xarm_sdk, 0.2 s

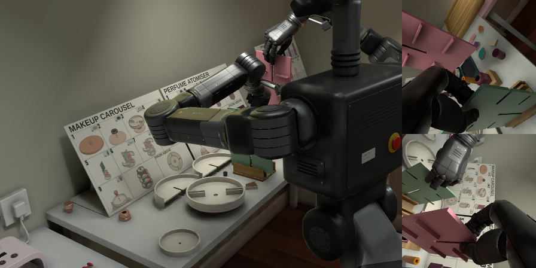R 483 -259 1145, 42 -2 -91, 6 100 0, 0, tips 15 39 124, 23 54 125, 7 55 125, -10 43 56, -22 42 51. L 416 -103 1003, 33 8 -94, -24 97 -1, 1, tips 16 -37 124, 24 -53 125, 6 -53 125, -10 -40 61, -21 -40 55. Base. Camera -615 897 1524, 74 -56 -37, -62 -78 -6
right.set_servo_cartesian([482.8, -258.7, 1145.0, -180.0, 24.7, 176.8])
right.set_gripper_position(4)
right.move_thumb(15.1, 39.2, 124.2)
right.move_index(23.3, 54.5, 124.8)
right.move_middle(6.5, 54.8, 124.7)
right.move_ring(-10.5, 43.1, 55.9)
right.move_little(-22.1, 41.6, 51.2)
left.set_servo_cartesian([415.9, -102.7, 1002.8, -179.6, 19.7, -165.8])
left.set_gripper_position(9)
left.move_thumb(15.5, -37.0, 123.8)
left.move_index(24.2, -52.8, 125.3)
left.move_middle(5.7, -53.2, 124.9)
left.move_ring(-9.8, -40.2, 61.0)
left.move_little(-21.2, -39.8, 55.3)
base.move(0.0, 0.0, 0.0)

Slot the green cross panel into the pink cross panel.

right.set_servo_cartesian([482.4, -259.0, 1145.7, -179.9, 24.8, 176.8])
right.set_gripper_position(2)
right.move_thumb(15.1, 56.2, 118.2)
right.move_index(21.3, 46.4, 121.3)
right.move_middle(5.5, 44.9, 119.2)
right.move_ring(-10.7, 43.4, 55.8)
right.move_little(-21.4, 40.8, 51.9)
left.set_servo_cartesian([416.2, -103.3, 1046.6, -179.6, 19.7, -165.8])
left.set_gripper_position(2)
left.move_thumb(17.2, -51.8, 118.8)
left.move_index(21.9, -44.3, 121.7)
left.move_middle(5.2, -45.5, 121.0)
left.move_ring(-9.9, -40.3, 59.7)
left.move_little(-20.9, -39.8, 54.6)
base.move(0.1, 0.0, 0.0)
